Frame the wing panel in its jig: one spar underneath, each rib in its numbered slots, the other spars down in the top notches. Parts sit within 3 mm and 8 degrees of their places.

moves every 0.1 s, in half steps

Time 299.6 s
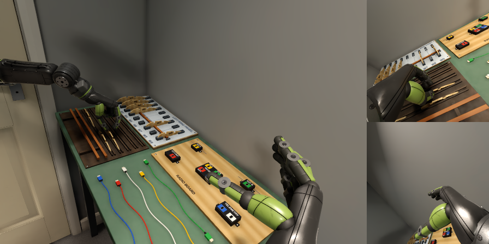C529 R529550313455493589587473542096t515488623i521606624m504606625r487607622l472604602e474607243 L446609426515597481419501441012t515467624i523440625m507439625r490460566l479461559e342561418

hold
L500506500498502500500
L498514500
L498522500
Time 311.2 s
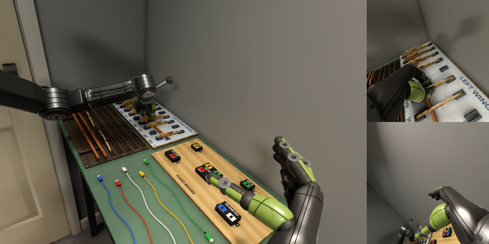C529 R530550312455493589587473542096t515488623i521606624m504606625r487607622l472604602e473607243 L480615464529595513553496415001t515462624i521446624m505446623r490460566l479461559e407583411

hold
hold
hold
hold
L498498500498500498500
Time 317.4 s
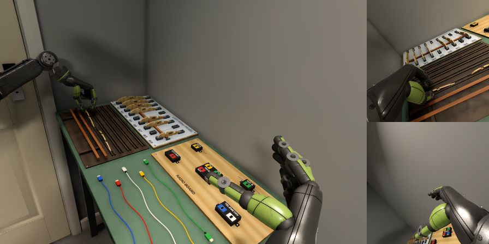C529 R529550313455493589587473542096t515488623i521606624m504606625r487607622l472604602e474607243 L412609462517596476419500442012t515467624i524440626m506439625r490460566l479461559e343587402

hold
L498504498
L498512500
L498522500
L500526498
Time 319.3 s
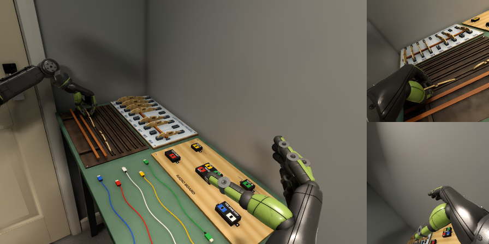C529 R529550313455493589587473542096t515488623i521606624m504606625r487607622l472604602e474607243 L411616462517596476419500442002t515462624i522445624m505444623r490460566l479461559e344589400

Lt500497500
Li499503499m500503499
hold
hold
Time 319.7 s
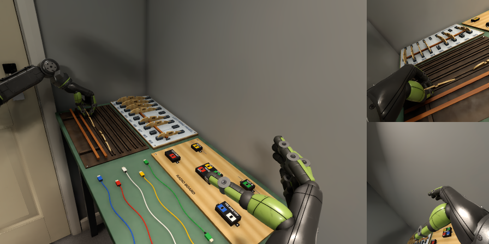C529 R529550313455493589587473542096t515488623i521606624m504606625r487607622l472604602e474607243 L411616462517596476419500442001t515462625i521446624m505446623r490460566l479461559e344589400

Li500503499
L500496498t500496499m500503499
L500486498
L500470498502498498500
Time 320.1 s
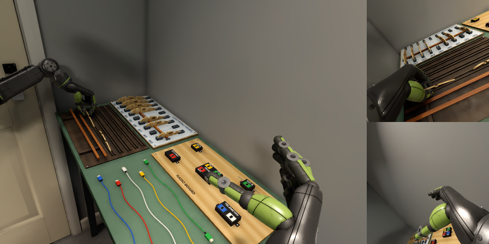C529 R529550313455493589587473542096t515488623i521606624m504606625r487607622l472604602e474607243 L411615462517596476419500442001t515462625i521446624m505446623r490460566l479461559e343589400

L508450500502494498500
L520438502500486500500
L544448506498470502500
L564468506498454500500
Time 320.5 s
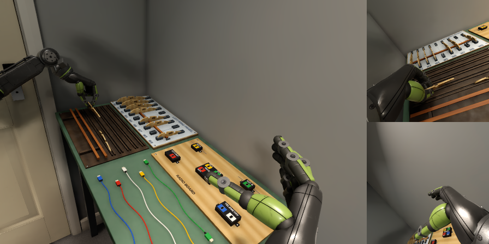C529 R529550313455493589587473542096t515488623i521606624m504606625r487607622l472604602e474607243 L416604463520596479427500432001t515463625i521447623m505447623r490460566l479461559e344586403

L574484509500448500500
L576494511500446500500
L576498511500444500500e568522513
L576498511500444498500e582524511
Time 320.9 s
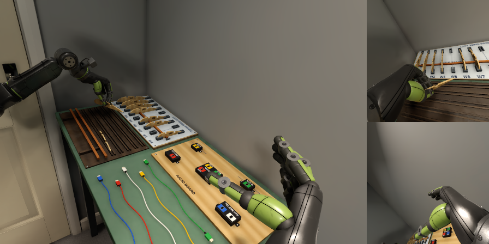C529 R529550313455493589587473542096t515488623i521606624m504606625r487607622l472604602e474607243 L433603466526596488460499408001t515463625i521447623m505447623r490460566l479461559e356589407

L576498511500446500500e592520511
L574498511500446500500
L574496511502444500500
L574496511502444500500
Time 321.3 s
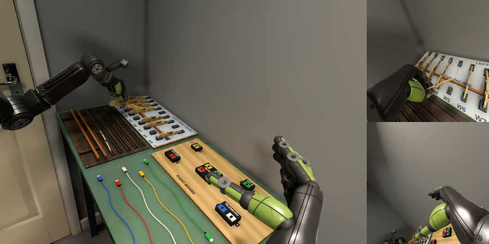C529 R530550313455493589587473542096t515488623i521606624m504606625r487607622l472604602e473607243 L450602469530595500501499400001t515463625i521447623m505447623r490460566l479461559e378593409

L576498511500446500500
L574498511500446500500
L570506509502450500500
L560516508502456500500
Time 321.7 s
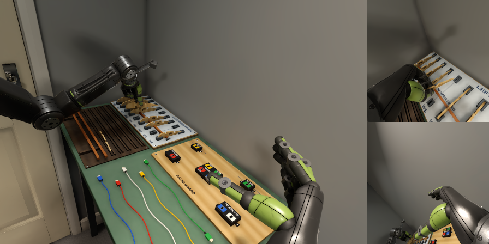C529 R530550312455493589587473542096t515488623i521606624m504606625r487607622l472604602e473607243 L467603472528595511540499409001t515463625i521447623m505447623r490460566l479461559e403589407

L542526506500468500500
L522532502500482500500
L506526500
L498512500502498500500
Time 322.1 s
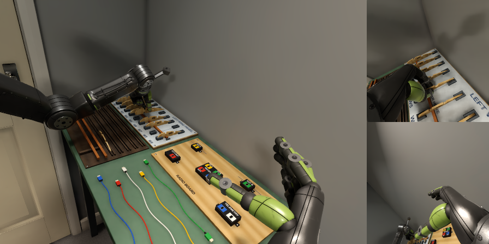C529 R530550312455493589587473542096t515488623i521606624m504606625r487607622l472604602e473607243 L474609473525596515555499416001t515463625i521447623m505447623r490460566l479461559e413587405

L498504500
hold
hold
hold
hold
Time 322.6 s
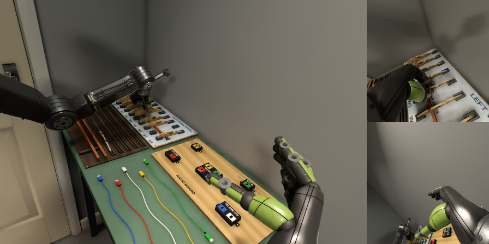C529 R530550312455493589587473542096t515488623i521606624m504606625r487607622l472604602e473607243 L474610473525595516555500417001t515463625i521447623m505447623r490460566l479461559e413587405

hold
hold
L496500500
L494500500
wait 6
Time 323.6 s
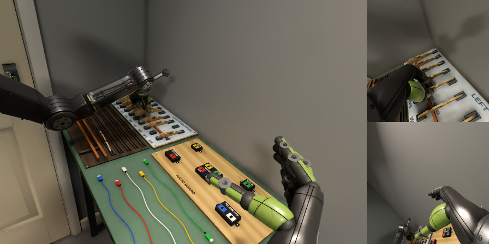C529 R530550312455493589587473542096t515488623i521606624m504606625r487607622l472604602e473607243 L473610473525595516555500417001t515463625i521447623m505447623r490460566l479461559e412587405

L498500500492500494500
L498502502484500488500
L498500502488500488500
L498500500494500494500
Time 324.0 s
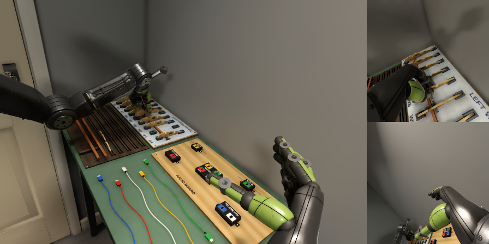C529 R530550312455493589587473542096t515488623i521606624m504606625r487607622l472604602e473607243 L474611473531595509555490417001t515463625i521447623m505447623r490460566l479461559e412587405

L498500500496500500500
L498500500496500504500
L498502500498500504500
L498502502498500504500
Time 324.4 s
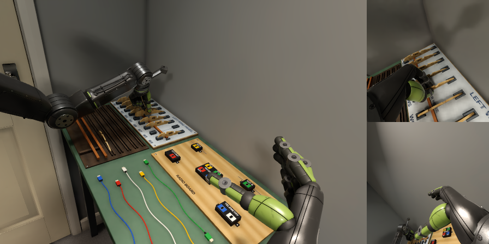C529 R530550312455493589587473542096t515488623i521606624m504606625r487607622l472604602e473607243 L473611473530595507555488417001t515463625i521447623m505447623r490460566l479461559e413586406

L498502502
L500502500502502498500
L498504500502504496500
L496502500502504496500
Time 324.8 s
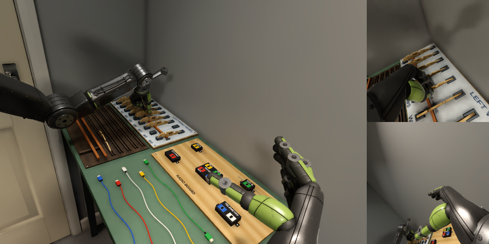C529 R530550312455493589587473542096t515488623i521606624m504606625r487607622l472604602e473607243 L474613474530595506554488416001t515463625i521447624m505447623r490460566l479461559e413586405

L496502500
L494504500502500498500
L496506498502498496500
L498506496502498496500
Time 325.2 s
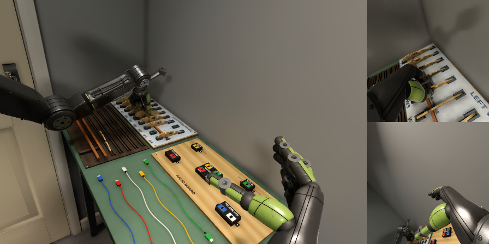C529 R530550312455493589587473542096t515488623i521606624m504606625r487607622l472604602e473607243 L473613474532594508553489416001t515463625i521447623m505447623r490460566l479461559e411588405

L498508496502498496500
L498508498
L498506500502500498500
hold
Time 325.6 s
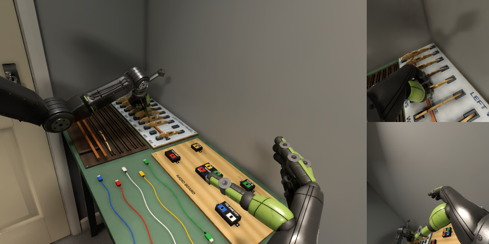C529 R530550312455493589587473542096t515488623i521606624m504606625r487607622l472604602e473607243 L473614474534593509553489416001t515463625i521447623m505447623r490460566l479461559e410589404

hold
hold
L498500498
L498498498e498498506
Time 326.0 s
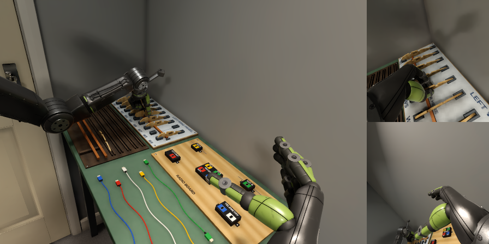C529 R530550312455493589587473542096t515488623i521606624m504606625r487607622l472604602e473607243 L473614473535593510553489416001t515463625i521447623m505447623r490460566l479461559e410589404

L498488500
L498478500
L498480500500500500500
L498488498
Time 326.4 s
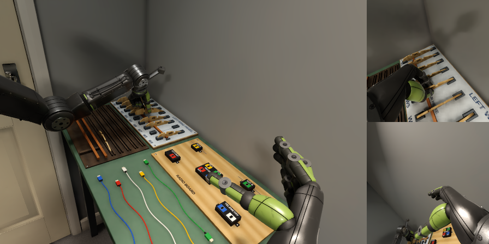C529 R530550312455493589587473542096t515488623i521606624m504606625r487607622l472604602e474607243 L473611474534593509553489416001t515463625i521447623m505447623r490460566l479461559e410588405

hold
hold
L498498500
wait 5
L498502498506502496500
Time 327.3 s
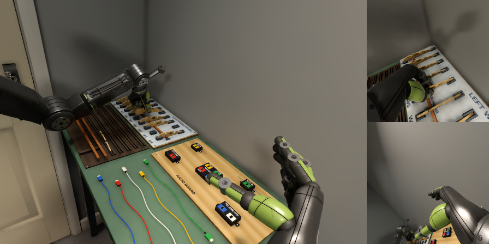C529 R530550312455493589587473542096t515488623i521606624m504606625r487607622l472604602e473607243 L473611474535593510553489416001t515463625i521447623m505447623r490460566l479461559e410588405

L496506496512502494500
L496504496510502496500
L498500498506502498500
L498502498500500500500
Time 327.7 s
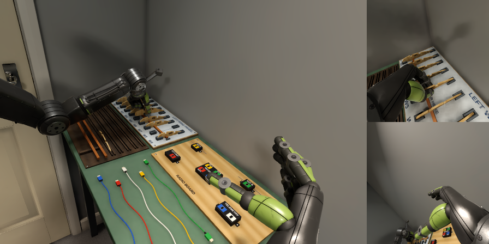C529 R530550312455493589587473542096t515488623i521606624m504606625r487607622l472604602e473607243 L473612473537592515552493415001t515463625i521447623m505447623r490460566l479461559e407591404

L498502498496500504500
L500500500496498504500
L500502502
L500502502500502500500
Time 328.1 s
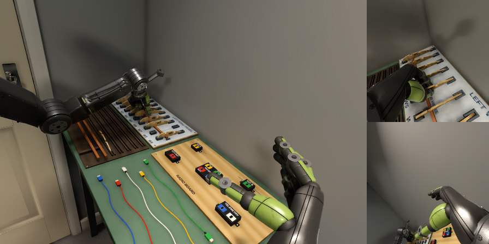C529 R530550312455493589587473542096t515488623i521606624m504606625r487607622l472604602e473607243 L473613473535593513553492415001t515463625i521447623m505447623r490460566l479461559e408590404

L498502502
L496502502502504498500
L496502502
L496502500502502498500
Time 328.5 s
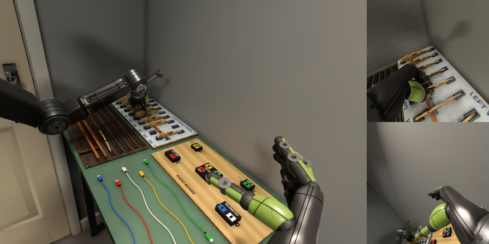C529 R530550312455493589587473542096t515488623i521606624m504606625r487607622l472604602e473607243 L473614474536592513550493414001t515463625i521447623m505447623r490460566l479461559e407591404

L496504498502502496500
L496504498502500496500
L498504498504496496500
L498504498504496496500
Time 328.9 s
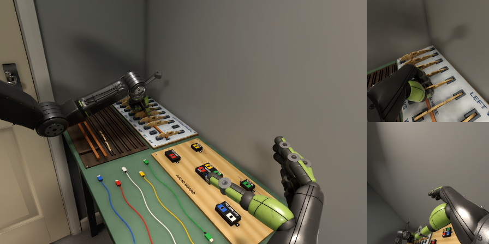C529 R530550312455493589587473542096t515488623i521606624m504606625r487607622l472604602e473607243 L473615474539591516551493414001t515463625i521447623m505447623r490460566l479461559e406592403

L498506498
L498502498500500498500
hold
hold
hold
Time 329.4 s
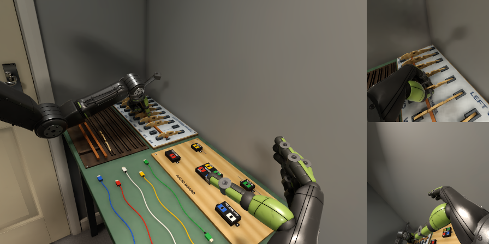C529 R530550312455493589587473542096t515488623i521606624m504606625r487607622l472604602e473607243 L473616473540590516551493414001t515463625i521447623m505447623r490460566l479461559e405593402

Lt500498500i500501500m500501500
Lt500499500i500501500m500500501
Lt500502500i500498500m500498500
L498494500t500503500i500496500m500496500
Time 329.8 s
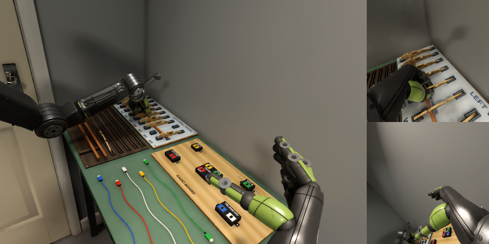C529 R530550312455493589587473542096t515488623i521606624m504606625r487607622l472604602e473607243 L473616473540590516551493414003t515464625i521446624m505447623r490460566l479461559e405593402

L498486500
L498474500500502500500i499500500m500497500
L492456492502508502500t500503499i500501500m500499500
L484444480502516504500t500502499i502499501m501498501
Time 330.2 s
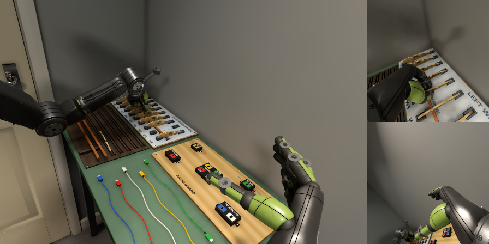C529 R530550312455493589587473542096t515488623i521606624m504606625r487607622l472604602e473607243 L472609472539591516548494412008t515467625i521444624m505443623r490460566l479461559e405592403

L474456462502530506500t500501499i502497501m501497501e454508510
L466474448504544508500i502497501m501497502
L460490440504550510500i501497501
L458496438504552512500
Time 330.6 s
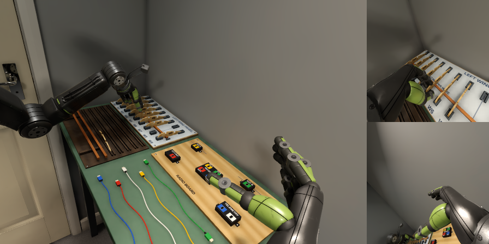C529 R529550312455493589587473542096t515488623i521606624m504606625r487607622l472604602e473607243 L465604460536593506517500401012t515468624i523440625m506440625r490460566l479461559e392596404

L460498438504552512500
L462498438504552510500
L462498438504552510500
L460498438504552510500
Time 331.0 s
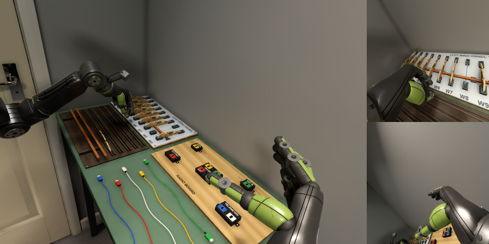C529 R530550312455493589587473542096t515488623i521606624m504606625r487607622l472604602e473607243 L456604446529596497477504403013t515468624i523440625m506440625r490460566l479461559e374597403

L462498438504550510500e426484505
L462498438504550512500
L462498438504552512500
L462498440504550510500
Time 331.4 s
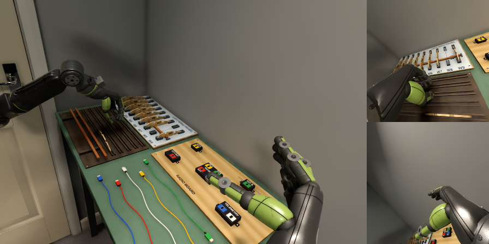C529 R530550312455493589587473542096t515488623i521606624m504606625r487607622l472604602e474607243 L448604432517598492441503419013t515468624i523440625m506440625r490460566l479461559e359593404

L464502444502546510500
L468506448502542508500
L476512460502532506500
L482518472502522506500
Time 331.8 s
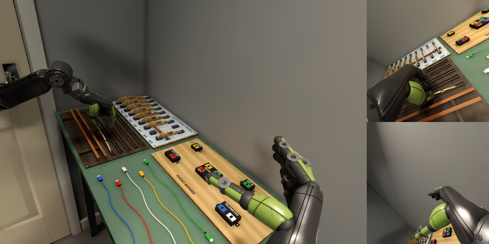C529 R529550312455493589587473542096t515488623i521606624m504606625r487607622l472604602e474607243 L441607422509599490421501439013t515468624i523440625m506440625r490460566l479461559e348588404

L492514486500512502500
L498508496500504500500
L498504500
hold
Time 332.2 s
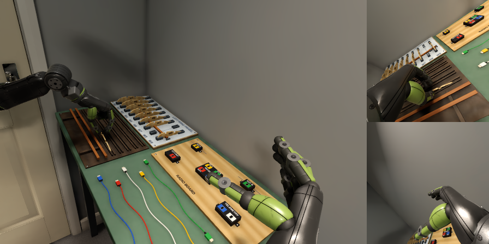C529 R529550312455493589587473542096t515488623i521606624m504606625r487607622l472604602e474607243 L440609421508599490419500442013t515468624i523440625m506440625r490460566l479461559e346588403

L500500498
hold
L500498500
hold
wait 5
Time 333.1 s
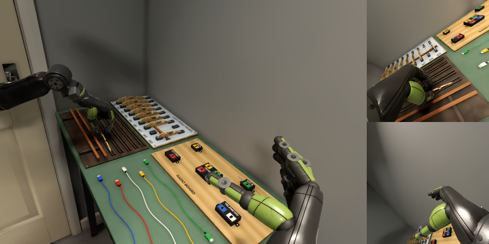C529 R529550312455493589587473542096t515488623i521606624m504606625r487607622l472604602e474607243 L441609421508599490419500442013t515468624i523440625m506440625r490460566l479461559e346588403

L500506500
L500514502
L498522500
L498528500
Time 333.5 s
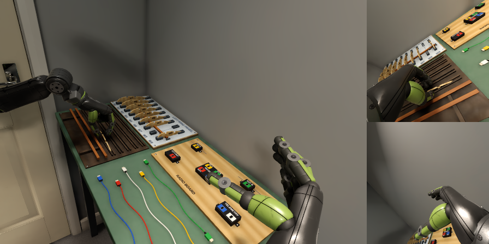C529 R529550312455493589587473542096t515488623i521606624m504606625r487607622l472604602e474607243 L440613421508599490419500442013t515468624i523440625m506440625r490460566l479461559e345588401

L500524500
L500516498
L498508498
L498504500
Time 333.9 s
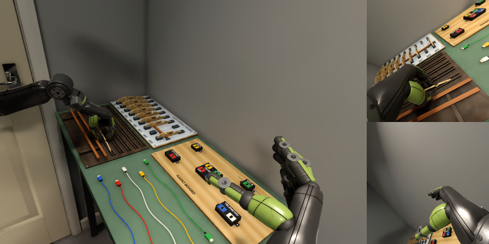C529 R529550312455493589587473542096t515488623i521606624m504606625r487607622l472604602e474607243 L441616421508599490419500442013t515468624i523440625m506440625r490460566l479461559e344590399

hold
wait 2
Lt499499500i499503499m499503499
hold
Li499503499m499503499
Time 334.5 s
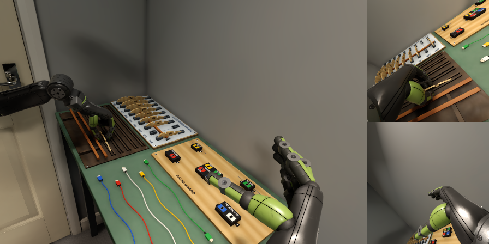C529 R529550312455493589587473542096t515488623i521606624m504606625r487607622l472604602e474607243 L441617421508599490419500442009t514467624i522442625m505443625r490460566l479461559e344590399

Lt500498500i499503499m500503499
hold
Lt500498500i499502499m500503498
Lt501498500i499502499m500503498
Lt501497500
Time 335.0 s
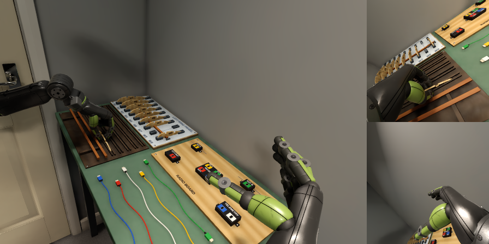C529 R529550312455493589587473542096t515488623i521606624m504606625r487607622l472604602e474607243 L441616421508599490419501442003t515464624i521446623m505446622r490460566l479461559e344590399

Lm500503499
Lt500497500i500501500
Lt500496499
Li500501500
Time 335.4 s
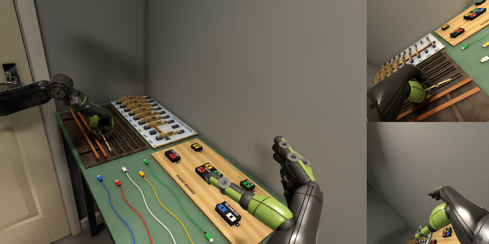C529 R529550312455493589587473542096t515488623i521606624m504606625r487607622l472604602e474607243 L441616421508599490419501442001t515463624i521446623m505447623r490460566l479461559e344590399

L500496498t500496499i500502500
L500486498
L500472500i500503499
L506452504500494500500
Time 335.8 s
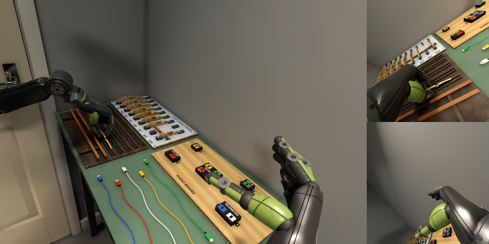C529 R529550312455493589587473542096t515488623i521606624m504606625r487607622l472604602e474607243 L441612421508599490419500441001t515463625i521447623m505447622r490460566l479461559e345589401

L518438506500484500500
L536448514500468500500
L554468524500454500500
L562484528498448500500
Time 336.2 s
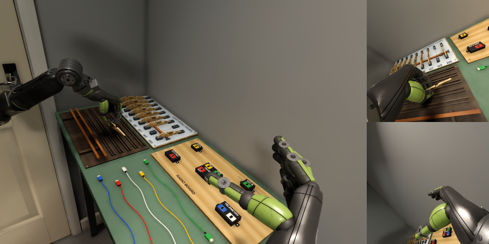C529 R529550312455493589587473542096t515488623i521606624m504606625r487607622l472604602e474607243 L450603426510599492438500421001t515463625i521447623m505447622r490460566l479461559e359591406

L564494528498448500500
L564498528500446500500
L562498528502446502500
L562496528502446502500
